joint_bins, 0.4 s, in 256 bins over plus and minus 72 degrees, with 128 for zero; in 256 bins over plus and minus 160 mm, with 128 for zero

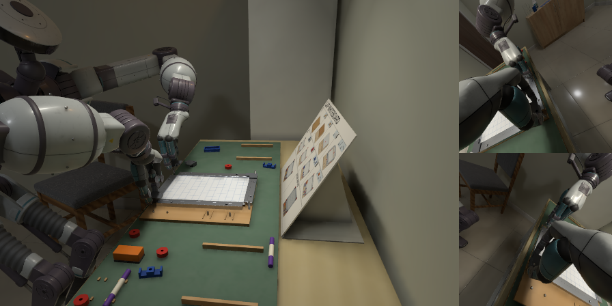R joints 143 59 -114 126 112 -44 -38, 566 -112 833, 4 2 -100, -2 100 1, 19, tips 22 31 153, 23 86 154, 9 55 79. L joints 142 54 -110 125 111 -45 -28, 567 69 860, 0 0 -100, -1 100 0, 20, tips 22 -30 153, 22 -85 155, 9 -55 79. Torso joints 280. Base. Camera 932 -871 1242, -16 93 -34, 99 16 -4

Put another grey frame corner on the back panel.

128 128 128 128 128 128 128 8 128 128 128 128 128 128 128 128 128 128 128 128 128 127 128 128 9 128 128 128 128 128 128 128 128 128 128 128 128 128
